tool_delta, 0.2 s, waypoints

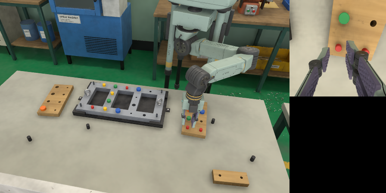R 200 737 683, -1 100 0, 100 1 -8, 30. Base. Camera 806, 0 66 76, 100 -1 0

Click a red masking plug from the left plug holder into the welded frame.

R498501503499499500500 B500500500
